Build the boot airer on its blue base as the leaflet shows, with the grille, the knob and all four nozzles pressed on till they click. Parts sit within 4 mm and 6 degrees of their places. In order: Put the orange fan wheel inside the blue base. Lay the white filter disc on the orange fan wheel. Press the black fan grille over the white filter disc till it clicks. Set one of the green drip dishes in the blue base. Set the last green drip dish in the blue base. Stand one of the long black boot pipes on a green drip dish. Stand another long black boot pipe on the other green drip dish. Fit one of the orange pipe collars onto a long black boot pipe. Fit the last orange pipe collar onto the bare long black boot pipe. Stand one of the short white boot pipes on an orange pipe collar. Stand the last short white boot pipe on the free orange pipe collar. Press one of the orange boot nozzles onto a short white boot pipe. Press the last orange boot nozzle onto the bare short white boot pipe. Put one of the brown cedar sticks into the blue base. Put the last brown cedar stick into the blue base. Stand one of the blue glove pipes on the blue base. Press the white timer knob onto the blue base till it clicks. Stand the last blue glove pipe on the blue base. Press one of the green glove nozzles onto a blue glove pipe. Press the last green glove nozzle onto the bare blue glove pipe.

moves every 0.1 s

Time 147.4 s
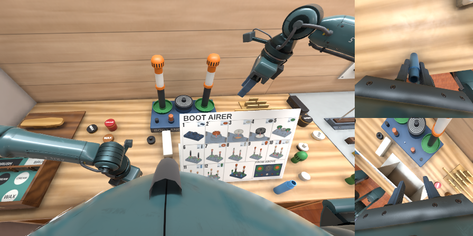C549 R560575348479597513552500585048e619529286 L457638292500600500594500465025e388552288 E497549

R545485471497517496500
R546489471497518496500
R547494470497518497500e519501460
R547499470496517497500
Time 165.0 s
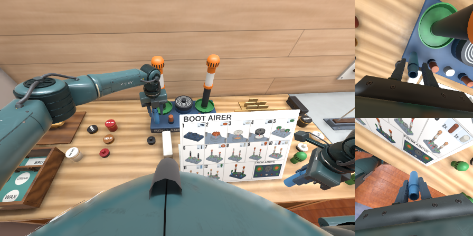C549 R598614289500600501568500574025e633534227 L475622366500600500597500525042e429549310 E497549

R493448516499503500500 L497466499e490478501
R491450520499504500500 L493474497
R490452523500505500500 L478483491
R488453526500506500500 L464490484
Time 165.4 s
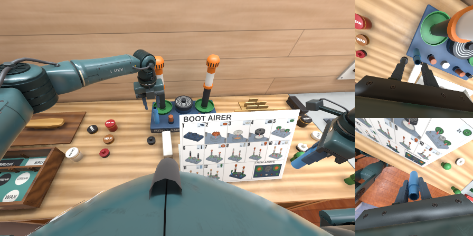C549 R594592297500600500572500569025e633535233 L470610364500600501597500525042e421542309 E497549

R486455528500507500500 L455495480
R485458531500508500500 L452498479
R484461533500508500500 L451499478
R482463535500509500500 L451499478499500500500
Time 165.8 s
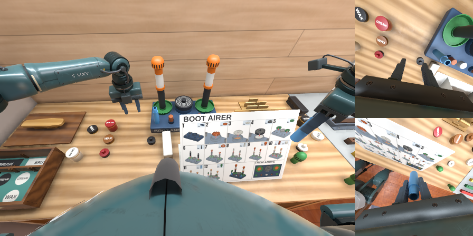C549 R588574311499600500580500560025e633534252 L450609355500600501597500525042e400540300 E497549

R481466537500510499500e487488550 L451500478
R479469539500511499500e483485550 L452501479
R477472540500512500500e480486547 L452502479
R476478541500513500500e476487545 L452502479
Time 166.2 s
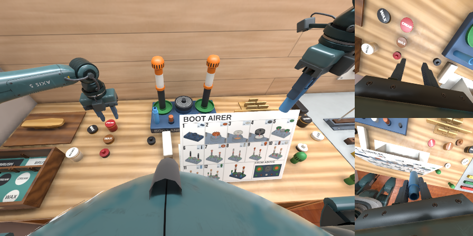C549 R579560328500600500589500546025e626529274 L429609346500600500597500525042e385539287 E497549

R474484543500515500500e473485542 L451502478
R471489544501516500500e470483539 L452503479
R469498544501516500500e469486535 L459505482
R469508542501517500500e468491532 L469506486
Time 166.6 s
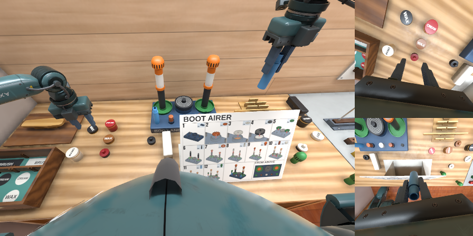C549 R567555347500600499597500524025e613522292 L408610337500600501597500525042e374538272 E497549

R471521538501517500500 L484505492
R473531532501516500500
R476541525501513501500 L500500500
R480547520501511501500
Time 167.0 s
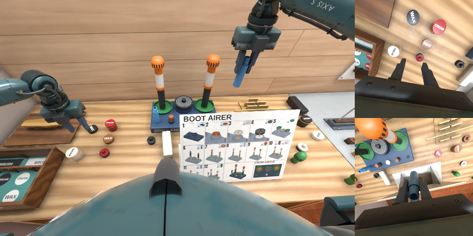C549 R554567361500600500600500500025e601524303 L404611335500600500597500524042e373538269 E497549

R484551514500509500500
R488553510500507500500
R491554507501506500500
R493553504501505501500
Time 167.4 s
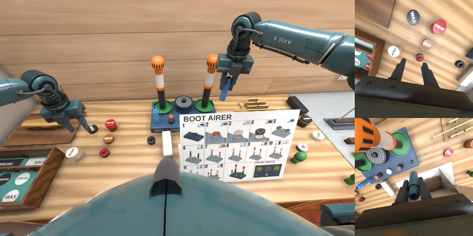C549 R549590366500600500599500488025e596534308 L404611335500600500597500525042e373538269 E497549

R495553502500503501500
R497552502500502500500
R498544501
R499533501
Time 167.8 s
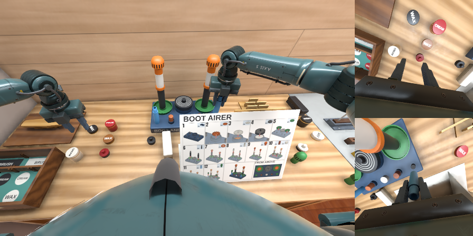C549 R547612367500600500599500485025e593544309 L404611335500600500597500525042e373538269 E497549

R500519500
R500508500
hold
hold
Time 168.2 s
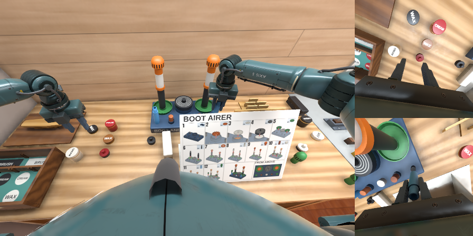C549 R547617367500600500599500485025e592546309 L404611335500600500597500525042e373538269 E497549

hold
hold
hold
R499499500
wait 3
R501502504500500500507
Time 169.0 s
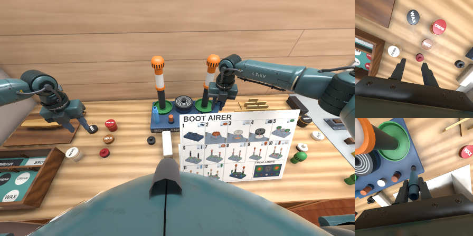C549 R547617367500600500599500485025e592546309 L404611335500600500597500525042e373538269 E497549

R502504508
R502507508
R501508505
R500508502
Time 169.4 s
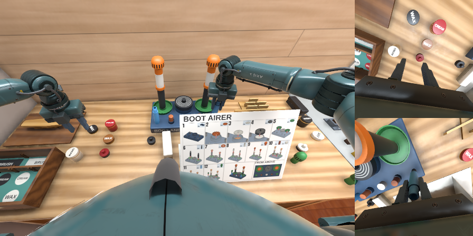C549 R547620369500600500599500485025e590548310 L404611335500600500597500525042e373538269 E497549

R500509501
R500511500
R500512500
R500512500
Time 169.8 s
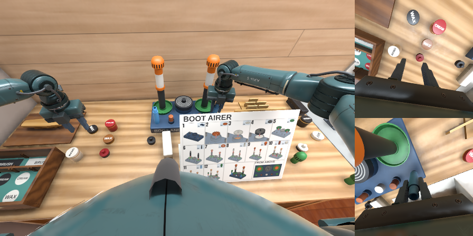C549 R547624370500600500599500485025e589550310 L404611335500600500597500525042e373538269 E497549

R500511500
R500507500
hold
hold
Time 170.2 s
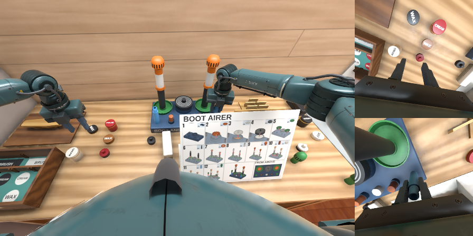C549 R547628370500600500599500485025e588551310 L404611335500600500597500525042e373538269 E497549

R500500500500500500517
hold
hold
hold
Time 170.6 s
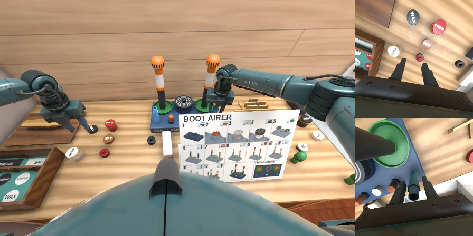C549 R547628370500600500599500485042e588551310 L404611335500600500597500525042e373538269 E497549

R500499500
R500497500
R500493500
R500479500
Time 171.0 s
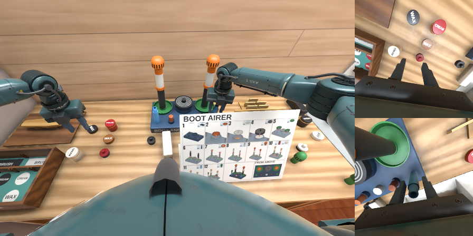C549 R547625370500600500599500485042e588551310 L404611335500600500597500525042e373538269 E497549

R500465500500500500510
R503463501
R509468502500500500500
R523474507501499500500
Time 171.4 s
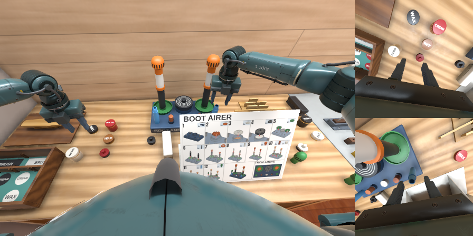C549 R550610371500600501599500485052e592544309 L404611335500600500597500525042e373538269 E497549

R538477510502498500500
R548481508502498500500
R551485503502498500500
R552488498502498499500
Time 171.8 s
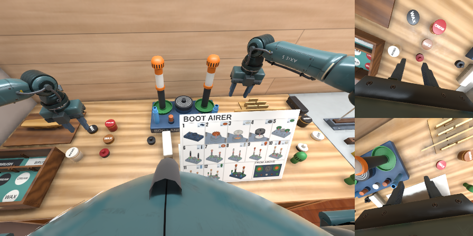C549 R571602373500600504599500488052e601540304 L404611335500600500597500525042e373538269 E497549

R551490494502497499500
R551492490503497500500
R551493486503498500500
R550495483502498500500
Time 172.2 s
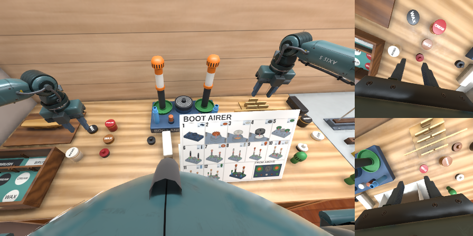C549 R594598368500600508600500492052e614538293 L404611335500600500597500525042e373538269 E497549

R548496481502498500500
R547498478502498499500
R547499475502498499500
R546500473502498500500
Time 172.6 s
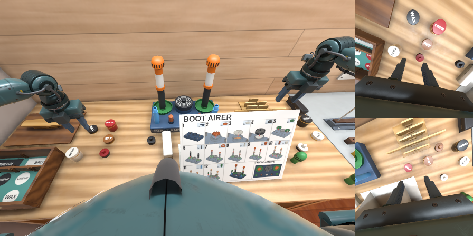C549 R615597357500599511600500496052e624538279 L404611335500600500597500525042e373538269 E497549

R545501472502498500500
R543502470502498500500
R541504468
R541505467501499500500
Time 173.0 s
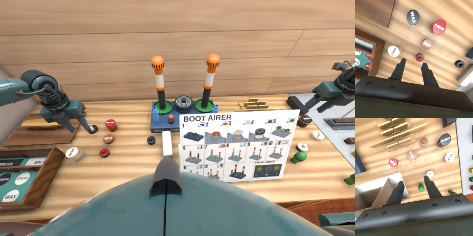C549 R633599344500599513600500498052e631537263 L404611335500600500597500525042e373538269 E497549

R540506467502498500500
R539507465502498500500
R537508464502498500500
R537511463
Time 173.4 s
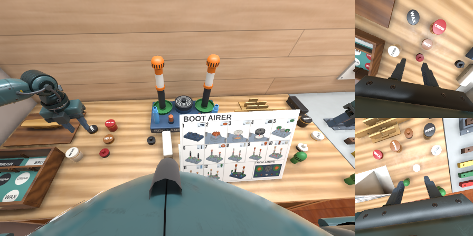C549 R650602328499599516600500501052e634536248 L404611335500600500597500525042e373538269 E497549

R536513463501499500500
R534515463501499500500
R533517463502499500500e500499476
R531520463502499499500e500501479
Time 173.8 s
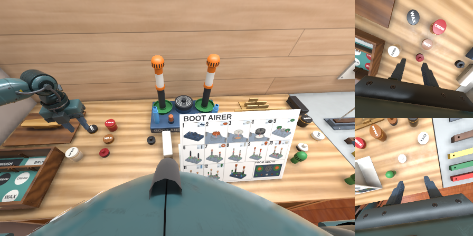C549 R665608311499598519600500503052e634534237 L404611335500600500597500525042e373538269 E497549

R529524464501499500500e500500485
R526530466501499500500e500500492
R521535471e500501499
R514536480e502503507
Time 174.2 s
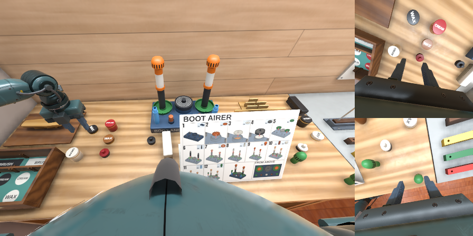C549 R675622297499598520600500504052e634535233 L404611335500600500597500525042e373538269 E497549

R507531490e501504513
R503518496e500503509
R501506499e500501503
R500500500e500500500
Re500500500
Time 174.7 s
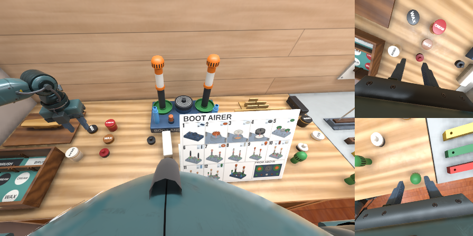C549 R677629295499598520600500504052e634536237 L404611335500600500597500525042e373538269 E497549

hold
hold
R501511500
R501522499
R501528499
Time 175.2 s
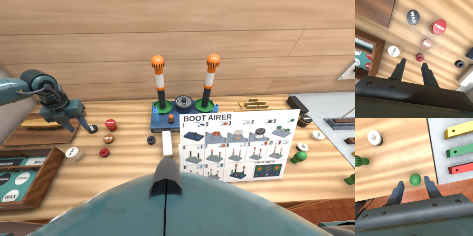C549 R677633295499598520600500505052e634537240 L404611335500600500597500525042e373538269 E497549

R501529499
R501526500
R501520500500500500460
R500512500500500500460
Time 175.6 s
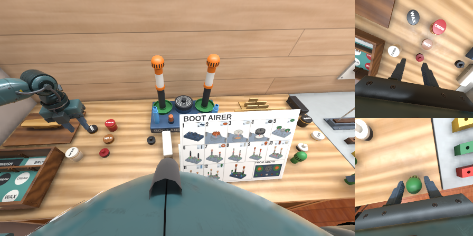C549 R677644295499598520600500505048e633541250 L404611335500600500597500525042e373538269 E497549

R500505500500500500460
R500501500500500500461
hold
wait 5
R500501499
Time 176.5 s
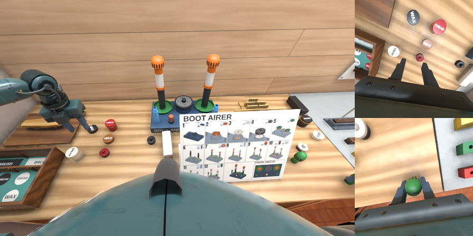C549 R677646295499598520600500505035e633541251 L404611335500600500597500525042e373538269 E497549

hold
hold
R497488500500500500505
R492475500500499500500
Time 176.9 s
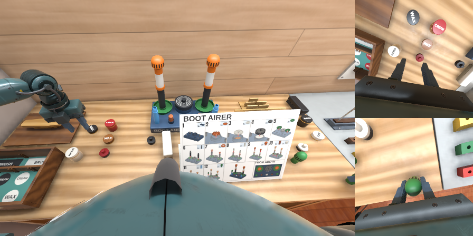C549 R676642294499598520600500505035e633540248 L404611335500600500597500525042e372538269 E497549

R478468501500497500500e502482464 Le499500500
R465466503500496500500e500480462 Le499500500
R459465504500495500500
R457466505500494500500
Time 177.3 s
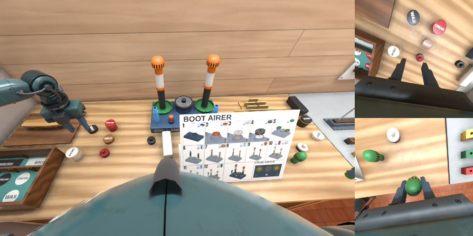C549 R662628296498598520599499511035e634532232 L404612335500600500597500525042e373539269 E497549

R455467506500494501500
R453469507500495501500
R453471508500495501500 L500500500
R453472508500494501500e497495489
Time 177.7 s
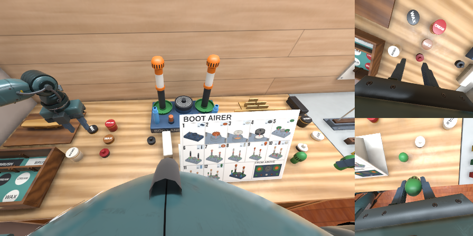C549 R641614300497598520598500519035e632526224 L404611335500600500597500525042e373539269 E497549

R453472508500494501500e498500493
R453473510500494500500
R453474510499495500500
R452475511499495501500
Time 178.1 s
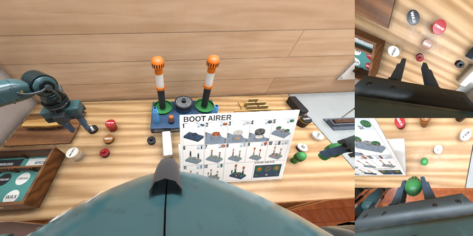C549 R621602304495598519596500527035e631526222 L404612335500600500597500525042e373539269 E497549

R452475512500494501500
R452475513500494500500
R452476513500494500500
R452477513500494501500
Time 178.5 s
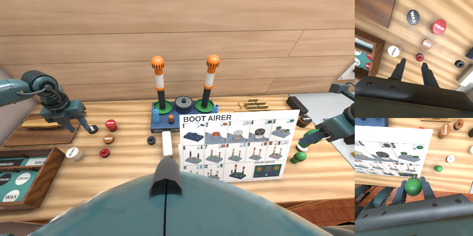C549 R600591310493598519594499535035e633528230 L404612335500600500597500525042e373539269 E497549

R452478514500494501500
R452478515500494500500
R452479515500495500500
R452480516500495500500
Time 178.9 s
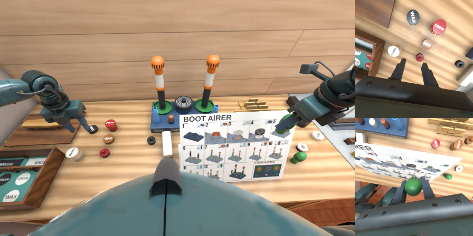C549 R578582317492598518590500543035e634535249 L404612335500600500597500525042e373539269 E497549

R451481517500494500500
R451482518500494500500e482507561
R451483518500494500500e477503558
R452483519500494500500
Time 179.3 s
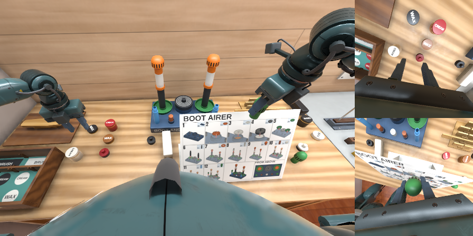C549 R556573325490598517586500551035e626538275 L404611335500600500597500525042e373539269 E497549

R451485519500494500500
R450486520500494500500
R450488521500495501500
R451490521500495501500
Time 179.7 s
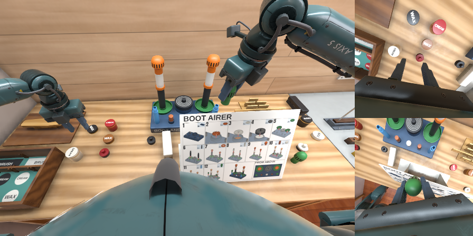C549 R535568334488598516582500558035e609538297 L404611335500600500597500525042e373539269 E497549

R450492522501494500500
R450494523501494500500
R450497524501494501500
R450500524500494501500
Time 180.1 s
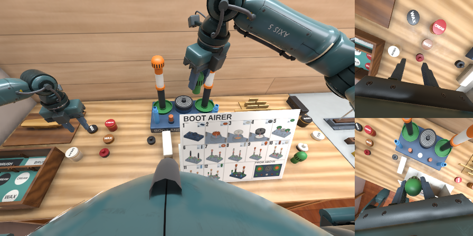C549 R513566345487598515576500565035e589535311 L404611335500600500597500525042e373539269 E497549

R451504525500494500500
R452508525501495500500
R454515525501495501500
R457522525501495501500
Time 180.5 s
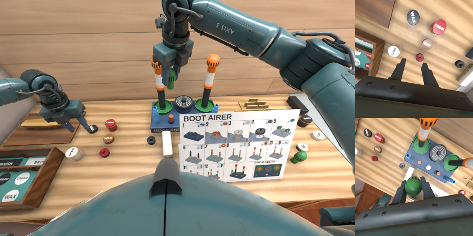C549 R492570355486598513570500571035e568535318 L404611335500600500597500525042e373539269 E497549

R462531523501495501500
R467539521501496501500
R475546517
R483548512501498501500
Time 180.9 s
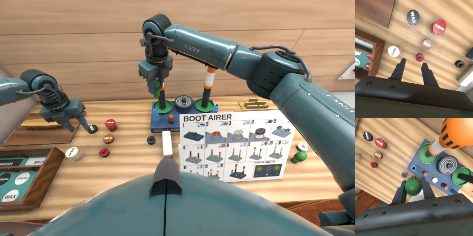C549 R479588363486598513567500574035e552541318 L404611335500600500597500525042e373539269 E497549

R491544508
R496535504
R499521501
R501509501
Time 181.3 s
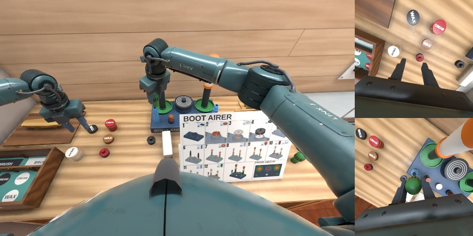C549 R477601364485598513566500575035e548548317 L404611335500600500597500525042e373539269 E497549

hold
hold
hold
R496504503500500500490
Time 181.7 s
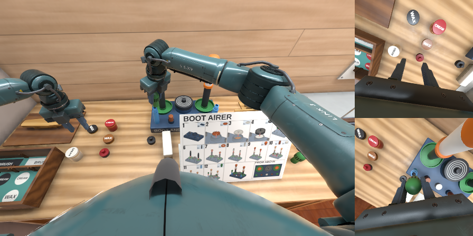C549 R477601365485598513566500575035e549548317 L404611335500600500597500525042e373539269 E497549

R493508505
R494510504
R496510503
R498510502
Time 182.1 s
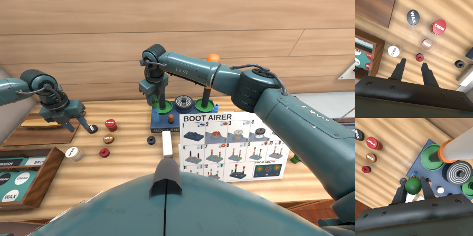C549 R474605367485598513566500575035e544549316 L404611335500600500597500525042e372539269 E497549

R499510501
R500510500
R500510500
R500507500
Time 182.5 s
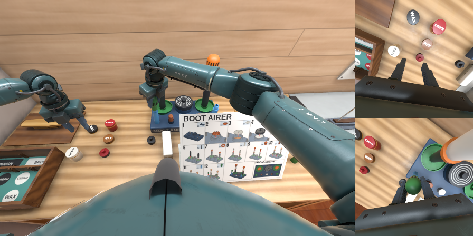C549 R474609367485598514566500575035e544551316 L404611335500600500597500525042e372539269 E497549

hold
hold
R501510500
R500514500
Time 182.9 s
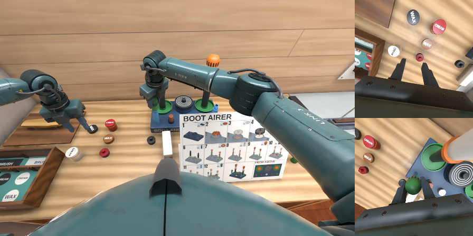C549 R474610367485598514566500575035e544552316 L404611335500600500597500525042e372539269 E497549

R500516500
R500517500
R500521501
R499524501
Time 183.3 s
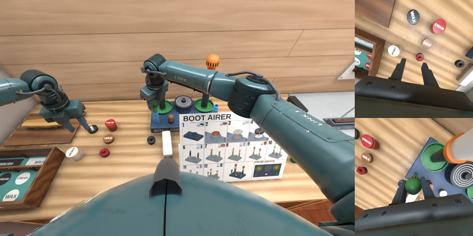C549 R474612368484598514566500575035e543553316 L404611336500600501597500525042e372539270 E497549

R499520501
hold
R501512500
R501505499
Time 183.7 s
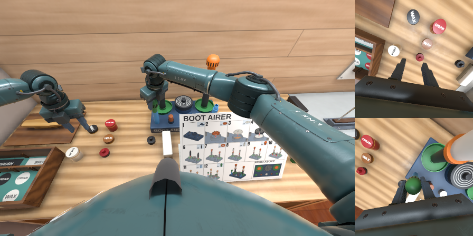C549 R474612367484598514566500575035e543553316 L404611335500600500597500525042e372539269 E497549

R501503499
hold
hold
hold
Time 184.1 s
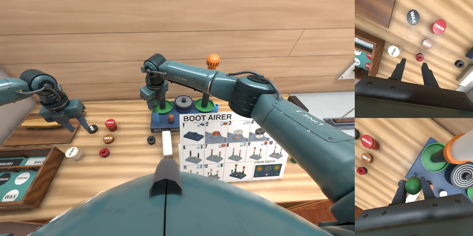C549 R474612367484598514566500575035e543553316 L404611335500600500597500525042e373539269 E497549

R501501499499500499518
R501499499
R501497500
R500492500
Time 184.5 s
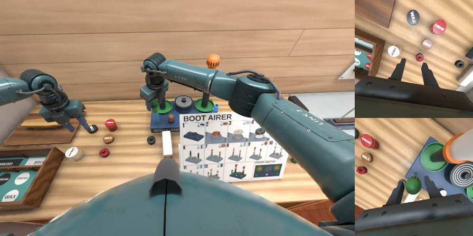C549 R475611367485598513566500575053e543552315 L404611335500600500597500525042e373539269 E497549

R500479500
R501465499
R506457495
R513456491
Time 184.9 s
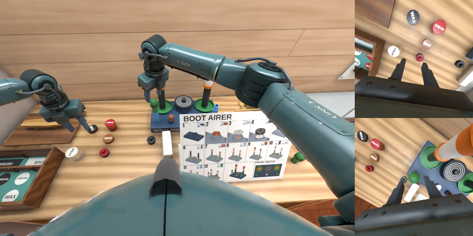C549 R476596365485598514566500575053e546546317 L404611335500600500597500525042e373539269 E497549

R524461485499500499500
R533468480
R540475477498500499500
R543481476
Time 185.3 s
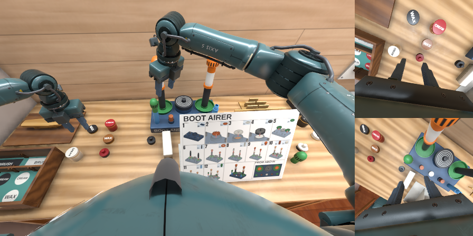C549 R491582357486598512566500575053e563540318 L404611335500600500597500525042e373539269 E497549

R545485475498500498500
R546488476
R547490477498500498500
R548492477
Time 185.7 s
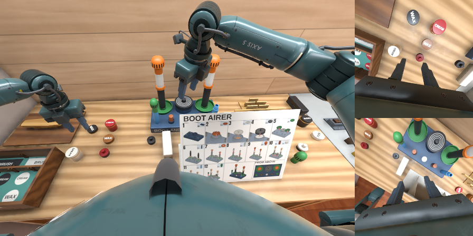C549 R511576346488599511566500575053e583539314 L404611335500600500597500525042e373539269 E497549

R548494478498500499500
R549496479498500498500
R550498480498500498500
R550499480498500498500
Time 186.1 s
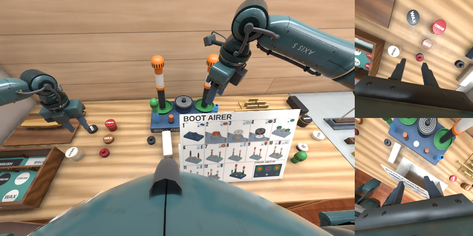C549 R533574337490599509566500575053e602539304 L404611335500600500597500525042e373539269 E497549

R550501481
R550502483498499499500
R550503484498500498500
R550504484498500498500
